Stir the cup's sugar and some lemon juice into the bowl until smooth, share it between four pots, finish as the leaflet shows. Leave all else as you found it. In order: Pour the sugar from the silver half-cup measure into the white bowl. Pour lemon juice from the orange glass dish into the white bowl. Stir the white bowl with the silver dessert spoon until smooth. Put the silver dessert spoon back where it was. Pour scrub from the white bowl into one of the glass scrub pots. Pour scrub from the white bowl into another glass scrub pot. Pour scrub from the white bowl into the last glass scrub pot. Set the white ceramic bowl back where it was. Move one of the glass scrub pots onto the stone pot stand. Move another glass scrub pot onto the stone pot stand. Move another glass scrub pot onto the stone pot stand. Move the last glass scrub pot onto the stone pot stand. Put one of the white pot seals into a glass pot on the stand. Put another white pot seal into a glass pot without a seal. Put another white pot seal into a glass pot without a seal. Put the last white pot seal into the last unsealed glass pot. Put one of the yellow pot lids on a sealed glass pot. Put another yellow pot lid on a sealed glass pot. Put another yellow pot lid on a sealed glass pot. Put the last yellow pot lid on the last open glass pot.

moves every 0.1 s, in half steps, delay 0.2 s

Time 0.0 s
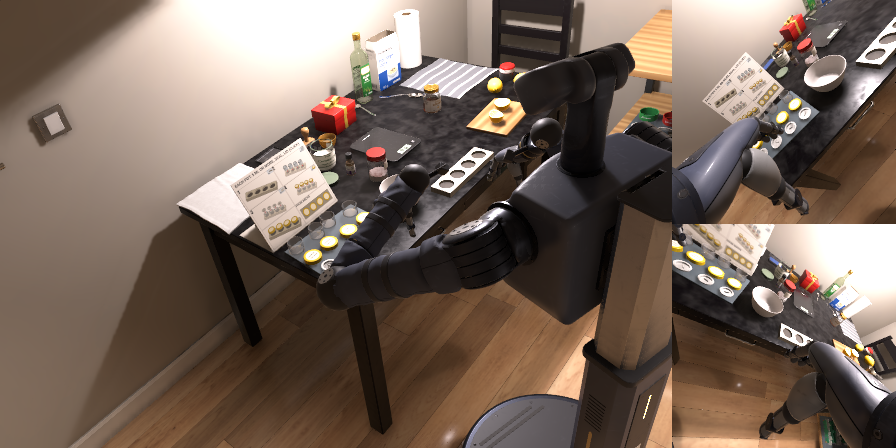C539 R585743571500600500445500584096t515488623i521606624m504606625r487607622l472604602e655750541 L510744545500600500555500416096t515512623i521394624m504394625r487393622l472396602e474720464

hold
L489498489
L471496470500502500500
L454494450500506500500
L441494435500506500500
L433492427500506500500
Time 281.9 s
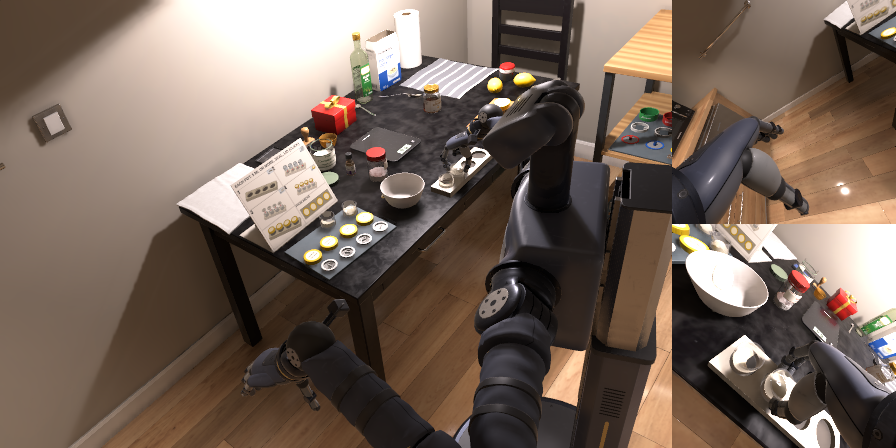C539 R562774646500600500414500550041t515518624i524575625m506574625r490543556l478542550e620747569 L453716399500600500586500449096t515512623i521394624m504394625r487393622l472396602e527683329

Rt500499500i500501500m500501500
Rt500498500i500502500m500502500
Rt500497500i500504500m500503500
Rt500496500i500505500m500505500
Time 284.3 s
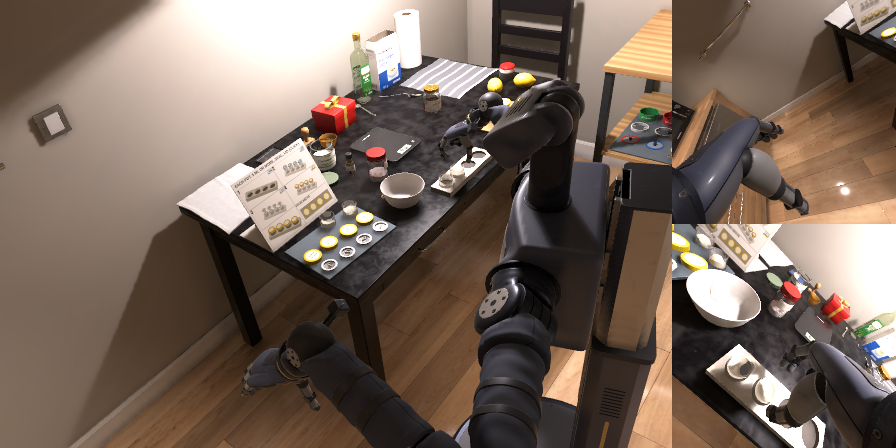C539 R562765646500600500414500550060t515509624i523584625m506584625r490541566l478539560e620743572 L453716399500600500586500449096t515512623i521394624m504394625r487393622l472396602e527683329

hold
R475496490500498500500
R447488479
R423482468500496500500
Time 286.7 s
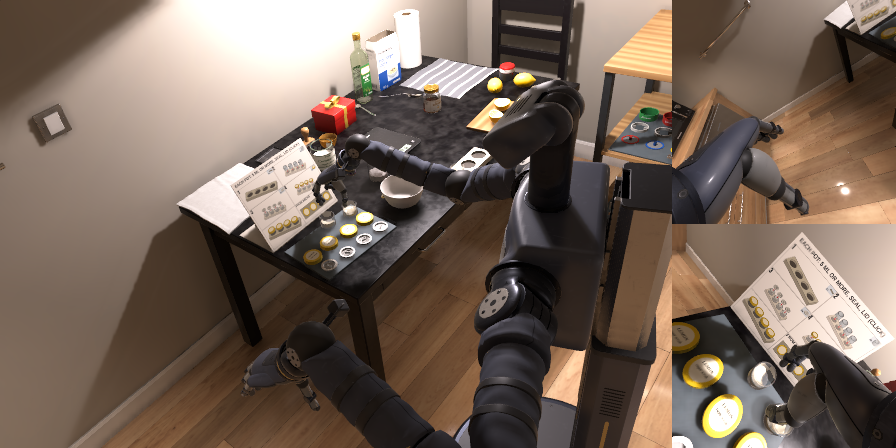C539 R459765603501600500406501535060t515509624i523584625m506584625r490541566l478539560e553739569 L452716399500600500586500449096t515512623i521394624m504394625r487393622l472396602e527683329

hold
hold
hold
R502508501
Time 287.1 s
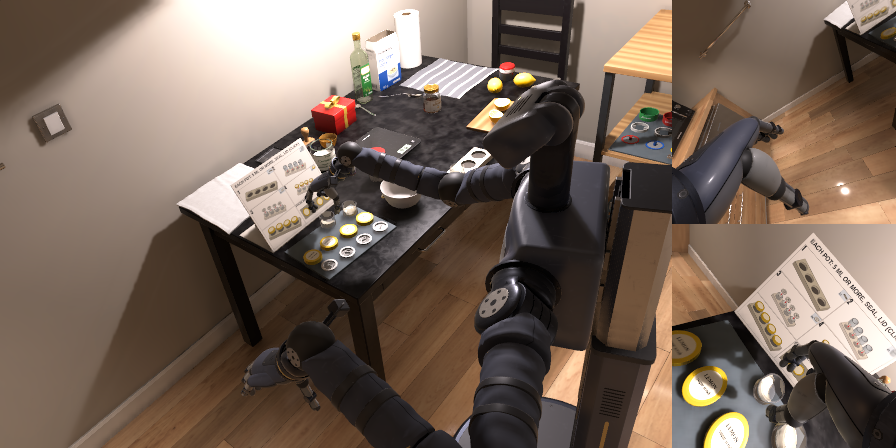C539 R455768601500600500406500534060t515509624i523584625m506584625r490541566l478539560e550739567 L453716399500600500586500449096t515512623i521394624m504394625r487393622l472396602e527683329

R502518501
R501526502
R500528500
R500526500
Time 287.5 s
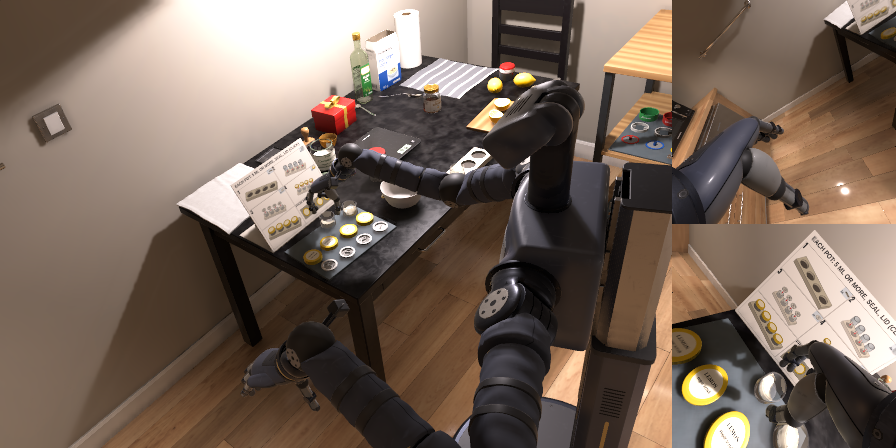C539 R456770601500600500406500534060t515509624i523584625m506584625r490541566l478539560e551739566 L453716399500600500586500449096t515512623i521394624m504394625r487393622l472396602e527683329

R500518500
R500510500
hold
hold
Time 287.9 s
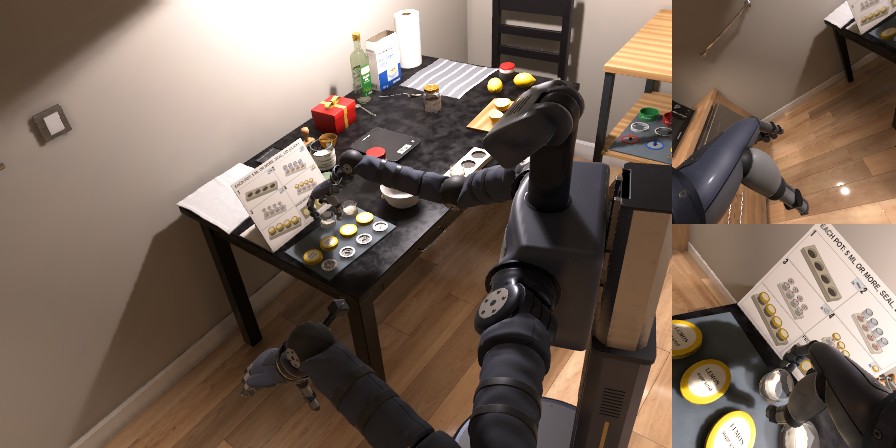C539 R455775601500600500406500534060t515509624i523584625m506584625r490541566l478539560e551741565 L452716399500600500586500449096t515512623i521394624m504394625r487393622l472396602e527683329

hold
hold
hold
hold
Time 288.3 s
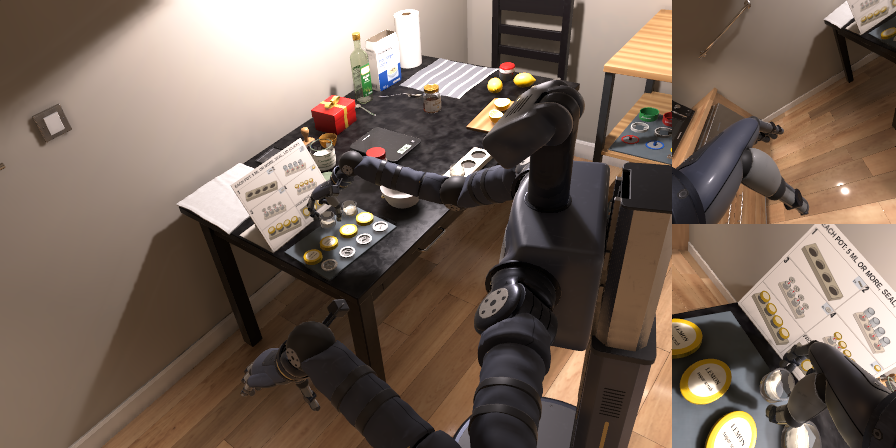C539 R455776601500600500406500534060t515509624i523584625m506584625r490541566l478539560e551741565 L452716399500600500586500449096t515512623i521394624m504394625r487393622l472396602e527683329

Rt500508500i500493500m500492500
Rt500512500i500488500m500488500
Rt500507500i500493500m500492500
Rt500505499m500498499l501500499
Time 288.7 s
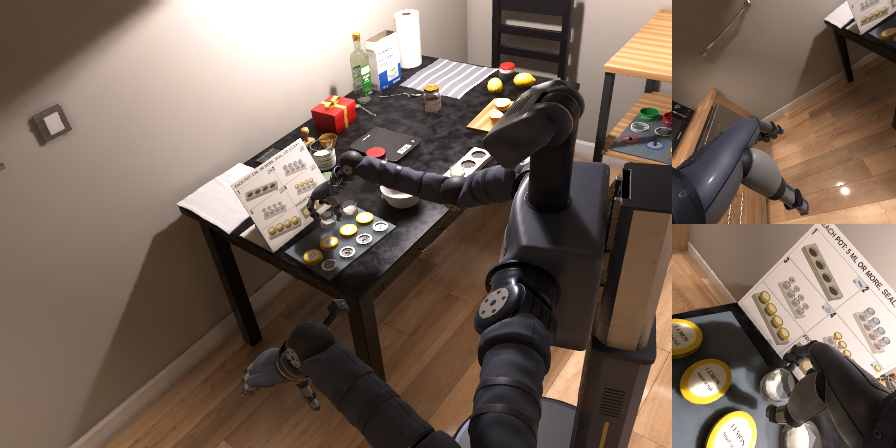C539 R455776601500600500406500534053t515512624i523580625m506581626r490541566l478539560e551741565 L453716399500600500586500449096t515512623i521394624m504394625r487393622l472396602e527683329

Rt501510498i500497499m500497498r500500498l501500498
Rt501517497i499493499m500494498r500500497l501500497
Rm500493498
Rt501516497i499490498m500491498r500500497l501500497
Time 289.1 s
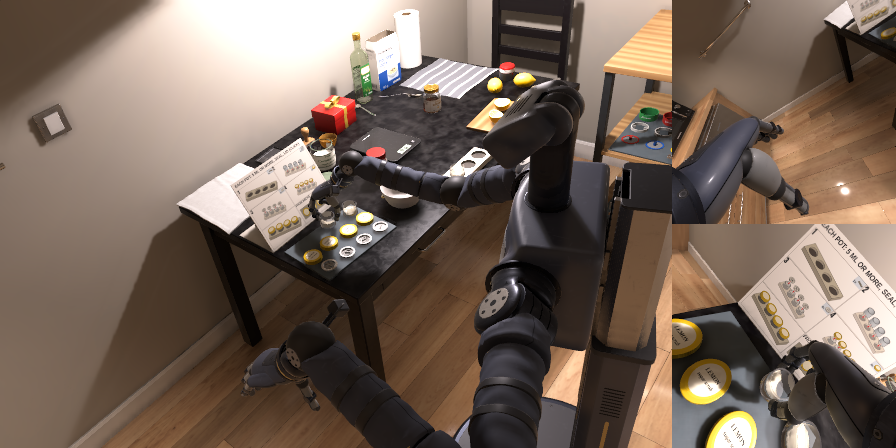C539 R455776601500600500406500534044t515518624i524576625m506576625r490541565l479539559e551741565 L452716399500600500586500449096t515512623i521394624m504394625r487393622l472396602e527683329

Rr500500497
Rl500500498
R502490499i499491499r500500497l500500498
R504472501
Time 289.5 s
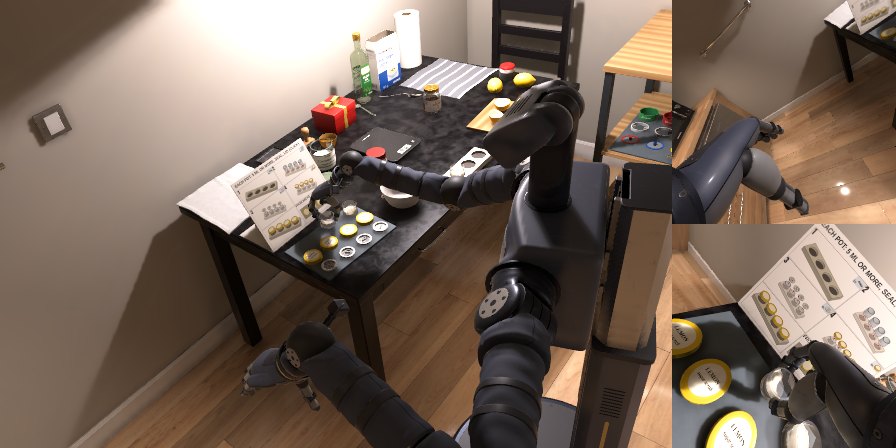C539 R455776601500600500406500534041t515519624i524575625m506575625r490541561l479539556e551741565 L452716399500600500586500449096t515512623i521394624m504394625r487393622l472396602e527683329

R517454508500502500500t501517497r500501497l500501498
R538438519500504500500
R562436529500506500500
R579450539500506500500r499501498l500501498
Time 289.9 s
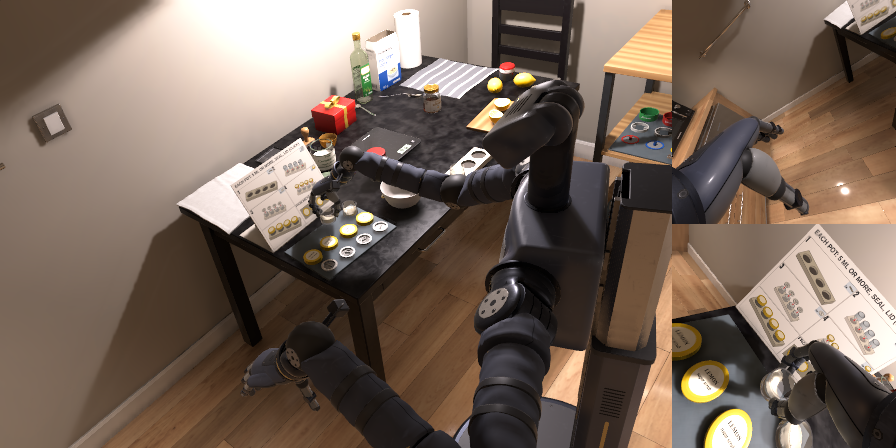C539 R458769603500600500406500535042t515519624i524575625m506575625r490541558l479540553e554740568 L452716399500600500586500449096t515512623i521394624m504394625r487393622l472396602e527683329

R588466543500506500500
R592476544499508498500
R593480546499508498500
R595482545498508501500
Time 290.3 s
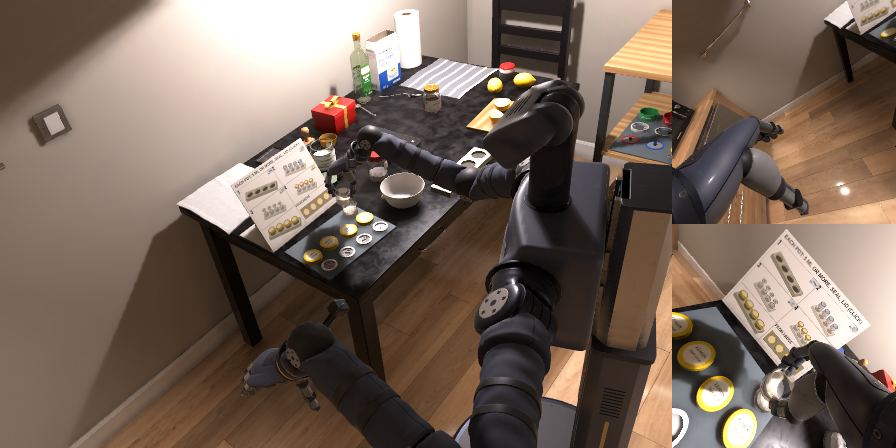C539 R473759610499600501408499539041t515519624i524575625m506575625r490542556l478541551e564741573 L453716399500600500586500449096t515512623i521394624m504394625r487393622l472396602e527683329

R595486545498508501500
R595490545499508498500
R595494545499508498500
R595496545500508500500
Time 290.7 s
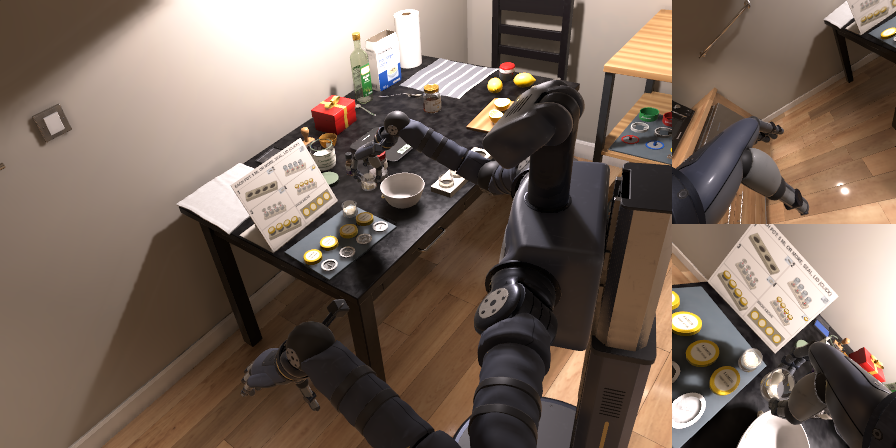C539 R493756619499600500411499545042t515519624i524575625m506575625r490542556l478541551e581741578 L452716399500600500586500449096t515512623i521394624m504394625r487393622l472396602e527683329

R595498547500508500500e565498502
R593498548499508498500
R593500546499508498500
R595500545499508498500
